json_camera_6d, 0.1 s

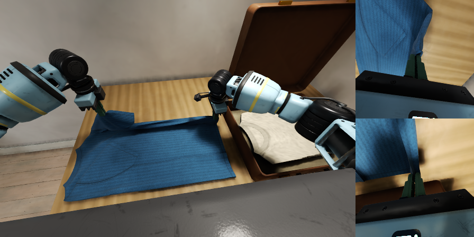R 184 -11 672, 13 59 79, -14 -78 61, 5. L -307 -25 551, 0 61 79, -14 -78 61, 3. Base. Head -8 52. Camera 1355, 0 -61 -79
{"right": {"position": [0.184, -0.011, 0.672], "rotation": [-0.981, 0.191, 0.018, -0.142, -0.782, 0.607], "gripper": 0.005}, "left": {"position": [-0.307, -0.025, 0.551], "rotation": [-0.990, 0.112, -0.087, -0.142, -0.783, 0.606], "gripper": 0.003}, "base": [0.000, 0.000, 0.000], "head": [-0.139, 0.909]}

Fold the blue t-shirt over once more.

{"right": {"position": [0.184, -0.011, 0.672], "rotation": [-0.981, 0.191, 0.019, -0.141, -0.785, 0.603], "gripper": 0.006}, "left": {"position": [-0.306, -0.023, 0.549], "rotation": [-0.990, 0.113, -0.086, -0.142, -0.785, 0.603], "gripper": 0.006}, "base": [0.000, 0.000, 0.000], "head": [-0.139, 0.909]}
